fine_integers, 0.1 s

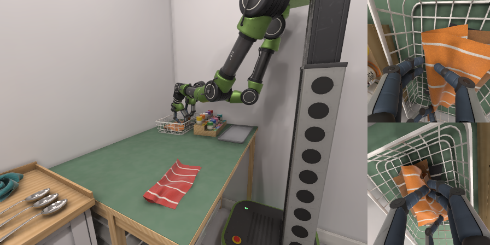R 615 -211 859, 12 1 -99, -98 17 -12, 0, tips 0 -8 146, 12 5 147, -12 4 147. L 596 -74 835, -23 -10 -97, 97 0 -23, 20, tips 0 19 145, 12 -18 147, -12 -18 147. Base. Camera -1 914 1127, 49 -83 -25, -86 -50 -4
61456,-21065,85869,-19543,23299,-1135,0,0,-764,14550,1151,491,14665,-1152,375,14729,59631,-7352,83541,-21304,-21525,3496,1980,0,1909,14539,1151,-1804,14676,-1152,-1758,14666,0,0,0

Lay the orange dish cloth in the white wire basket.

61453,-21063,85867,-19543,23298,-1136,0,0,1062,13623,1151,-901,13965,-1152,-1219,13940,59406,-7681,82708,-21336,-21563,3448,2023,0,1933,14505,1151,-1807,14720,-1151,-1867,14636,-4,12,-2
